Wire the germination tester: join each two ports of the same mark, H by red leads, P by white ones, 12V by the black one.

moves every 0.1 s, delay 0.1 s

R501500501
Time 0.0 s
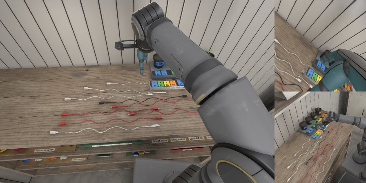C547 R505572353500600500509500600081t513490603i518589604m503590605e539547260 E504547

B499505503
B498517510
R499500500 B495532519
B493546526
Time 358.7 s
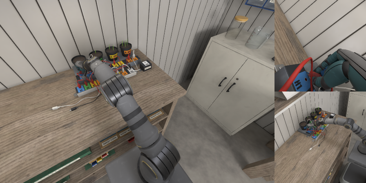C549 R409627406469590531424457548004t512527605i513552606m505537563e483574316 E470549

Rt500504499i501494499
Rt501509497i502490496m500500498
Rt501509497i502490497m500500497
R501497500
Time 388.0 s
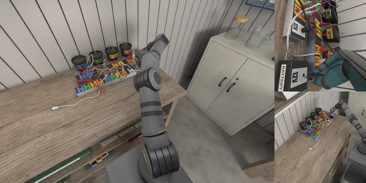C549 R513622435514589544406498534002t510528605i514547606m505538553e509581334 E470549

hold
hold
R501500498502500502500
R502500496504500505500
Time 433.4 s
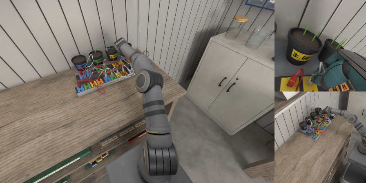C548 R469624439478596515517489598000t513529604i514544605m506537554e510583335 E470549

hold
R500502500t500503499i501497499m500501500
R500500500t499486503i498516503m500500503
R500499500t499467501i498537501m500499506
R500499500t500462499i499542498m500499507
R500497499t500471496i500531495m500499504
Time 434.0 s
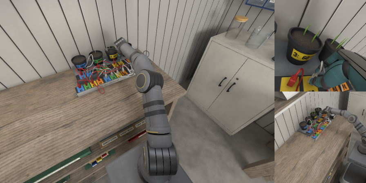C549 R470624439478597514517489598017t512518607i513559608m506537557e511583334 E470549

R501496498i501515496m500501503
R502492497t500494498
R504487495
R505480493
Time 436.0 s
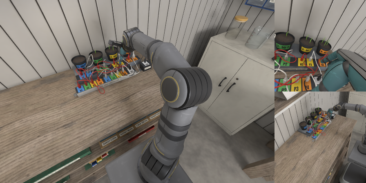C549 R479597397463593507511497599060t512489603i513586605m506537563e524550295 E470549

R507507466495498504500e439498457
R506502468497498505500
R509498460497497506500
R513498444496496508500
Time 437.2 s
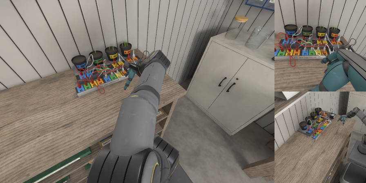C548 R487598353444582491500511599060t512489603i513586605m506537563e494555256 E470549

hold
R500500501
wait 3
R500500502
hold
hold
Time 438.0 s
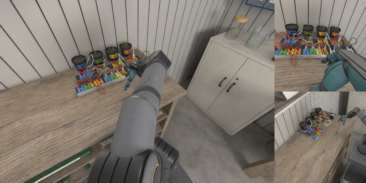C548 R487598352444582490499512599060t512489603i513586605m506537563e494555256 E470549

hold
R500501501
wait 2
R500500501
hold
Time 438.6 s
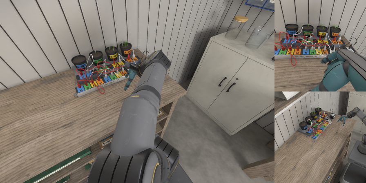C548 R487598353444582490499512599060t512489603i513586605m506537563e494555256 E470549

hold
hold
hold
hold
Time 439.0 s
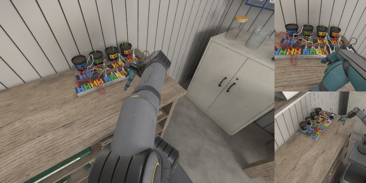C548 R487598353444582490499512599060t512489603i513586605m506537563e494555256 E470549

hold
hold
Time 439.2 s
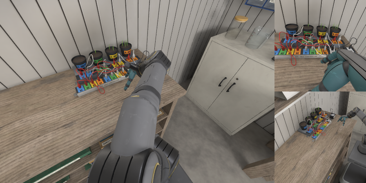C548 R487598353444582490499512599060t512489603i513586605m506537563e494555256 E470549

hold
hold
hold
hold
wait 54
done
